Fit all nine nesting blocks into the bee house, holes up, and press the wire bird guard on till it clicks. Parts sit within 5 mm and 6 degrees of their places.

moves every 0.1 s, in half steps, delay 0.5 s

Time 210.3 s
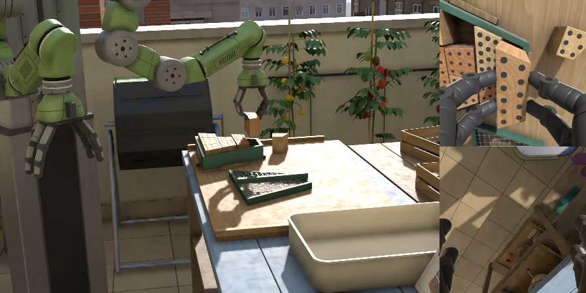C516 R417599570500600500572500569126t518426647i518574647m482574647r482426647e372563627 L524617748499600500599501513029t518522646i518477646m482477646r482522646e460576713

L497502499502500499500
L499506498
L499512498501500497500
L497514499
L496514501
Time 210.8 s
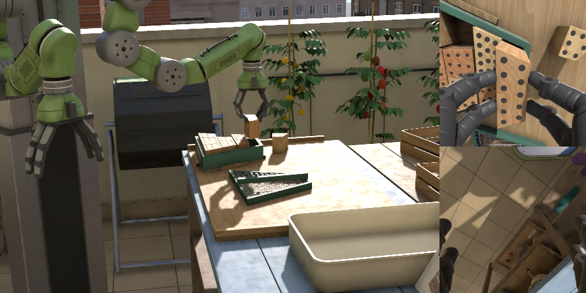C516 R417599570500600500572500569126t518426647i518574647m482574647r482426647e372563627 L524618748499600499599501513029t518522646i518477646m482477646r482522646e460576713

L493512500
L494514499
L496520501
L498526501
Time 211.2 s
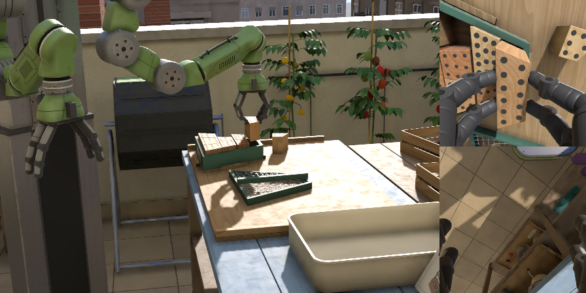C516 R417599570500600500572500569126t518426647i518574647m482574647r482426647e372563627 L525621747500600500599500513029t518522646i518477646m482477646r482522646e459578712

L498528501
L499526498
L500522500
L498516501
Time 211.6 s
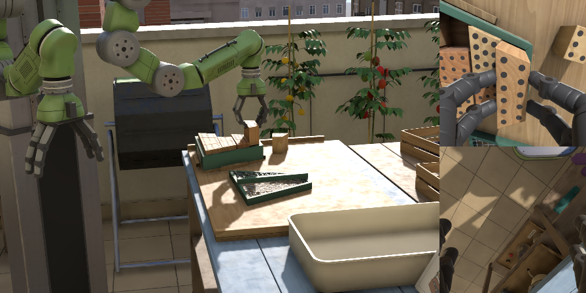C516 R417599570500600500572500569126t518426647i518574647m482574647r482426647e372563627 L524624747500600500599500513029t518522646i518477646m482477646r482522646e458580712

L497510499
L497506499
hold
hold
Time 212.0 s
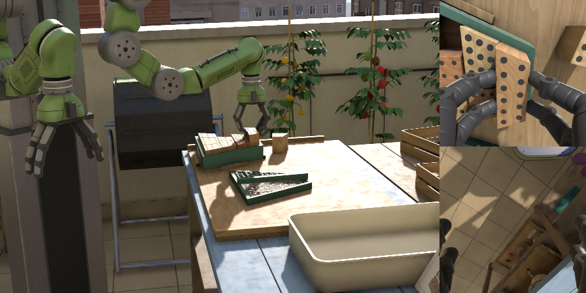C516 R417599570500600500572500569126t518426647i518574647m482574647r482426647e372563627 L524630748500600500599500513029t518522646i518477646m482477646r482522646e458582712

hold
Lt500492497i500513496m500512496r500488496
L498496501t500499500i500501500m500501500r500499500
Lt500501500i500499500m500499500r500501500
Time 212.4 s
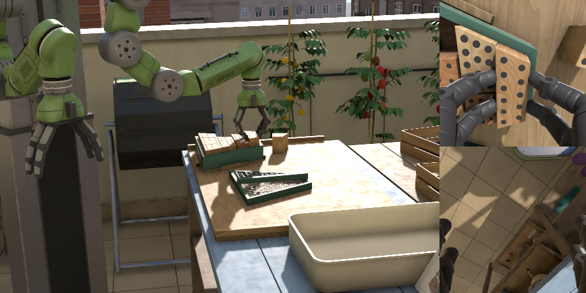C516 R417599570500600500572500569126t518426647i518574647m482574647r482426647e372563627 L524632748500600500599500513029t518522646i518477646m482476646r482522646e457583712

Lt500501500i500499500m500499500r500501500
Lt500502500i500498500m500498500r500502500
L497496499t500502500i500498500m500498500r500502500
L497492499t500509500i500492500m500492500r500509500
L497484499500498500500t500513500i500488500m500488500r500513500
L500472500500496500500i500490500m500490500
L501466502500492500500r500507500
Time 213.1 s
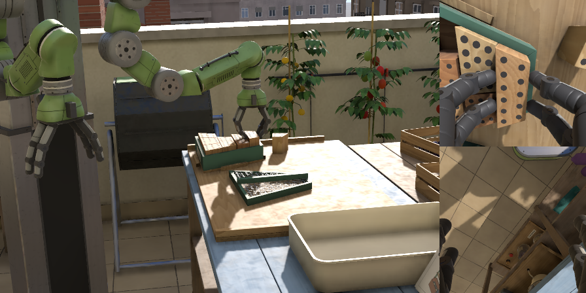C516 R417599570500600500572500569126t518426647i518574647m482574647r482426647e372563627 L524632748500600500599500513034t518524646i518474647m482474646r482524647e457583712

L507476507500476500500
L514488510500458500500
L521496515500442500500
L528498518500428500500
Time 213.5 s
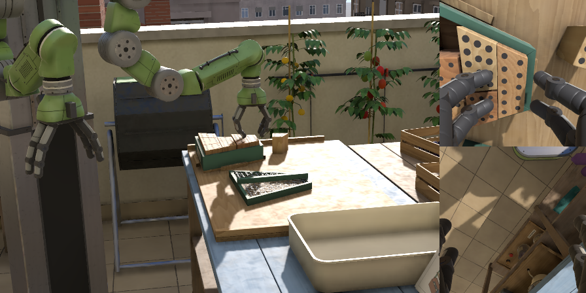C516 R417599570500600500572500569126t518426647i518574647m482574647r482426647e372563627 L524630748500600500599500514052t518534646i518466647m482466646r482533647e458582712

L529500519500420500500
L529498519500418500500
L529498519500418500500
L530498521502418499500
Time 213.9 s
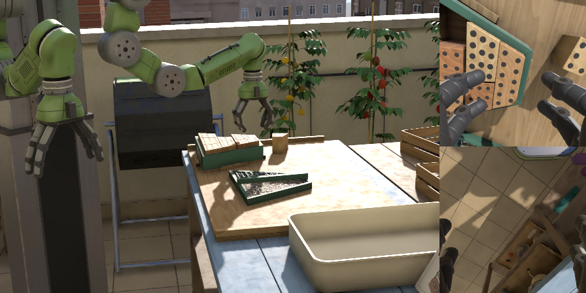C516 R416599570500600500572500569126t518426647i518574647m482574647r482426647e372563627 L527625749500600500593500536059t518538646i518463647m482462646r482537647e461579714

L530498521502418499500
L529498519500416500500
L529498519500416500500
L529498519502418499500
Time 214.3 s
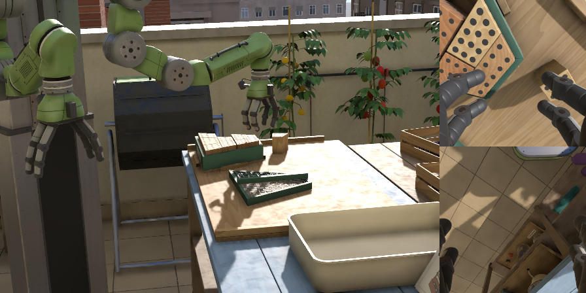C516 R417599571500600500572500569126t518426647i518574647m482574647r482426647e372563627 L533626753499600500559501581059t518538646i518463647m482462646r482538647e468574717

L526498519502424499500
L523498516502432499500
L517508511502450499500
L509518506501466497500
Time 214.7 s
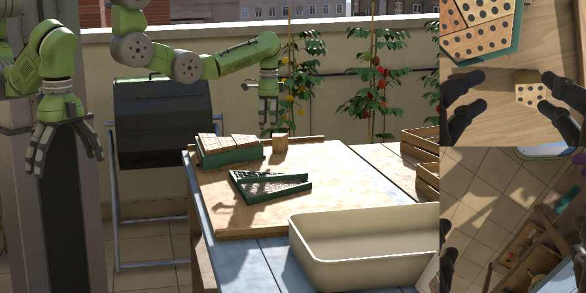C516 R417599570500600500572500569126t518426647i518574647m482574647r482426647e372563627 L540626757499600499501501600059t518538646i518463647m482462646r482538647e474569721

L502520503
L498514501500494500500
L498506501
hold
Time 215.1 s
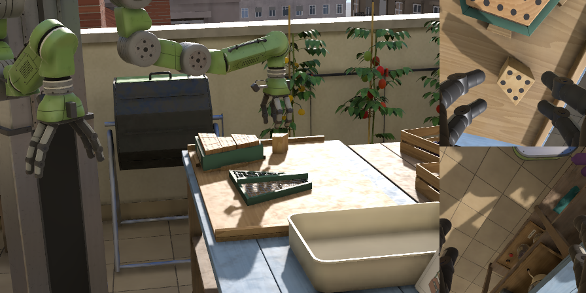C516 R417599571500600500572500569126t518426647i518574647m482574647r482426647e372563627 L546626761499600500451500587059t518538646i518463647m482462646r482538647e479566724

hold
hold
L497504499501500497500t500495500i500505500m500505500r500495500
L498510501
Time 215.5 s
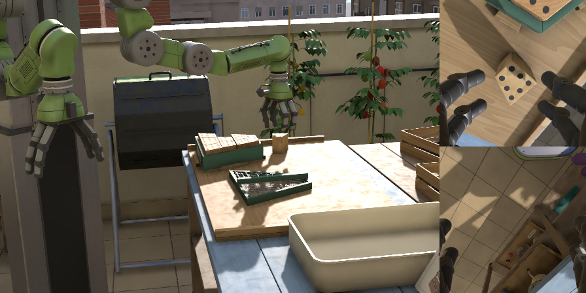C516 R417599570500600500572500569126t518426647i518574647m482574647r482426647e372563627 L547630762499600500441500581059t518538646i518463647m482462646r482538647e480566725

L498522501t500495500i500505500r500495500
L500528500t500495500i500505500m500505500r500495500
L497526499t500496500i500505500m500505500r500495500
L497516499t500495500i500505500r500495500
Lt500495500i500505500m500505500r500495500
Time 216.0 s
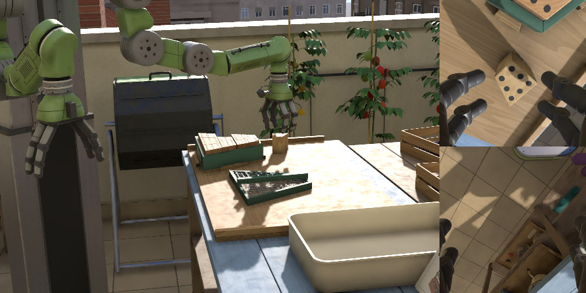C516 R417599570500600500572500569126t518426647i518574647m482574647r482426647e372563627 L547631762500600500441500581055t518535646i518464647m482464646r482536647e480567724

L497500499i500505500m500505500r500495500
Lt500496500i500505500r500495500
Lt500496500i500505500m500504500r500495500
Lt500496500i500505500m500504500r500495500
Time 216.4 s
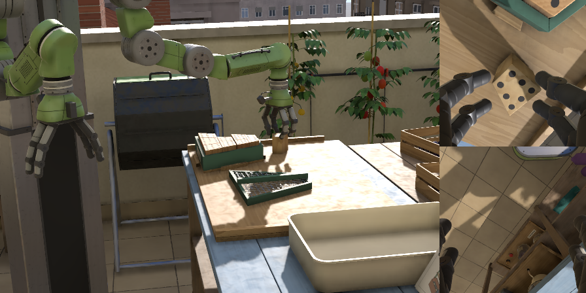C516 R417599571500600500572500569126t518426647i518574647m482574647r482426647e372563627 L547637762500600500441500581044t518530646i518470647m482470646r482530647e480569725

Lt500501500i500500499m500504500r500500499
Li500500499m500504500
Lm500504500
Lm500504500
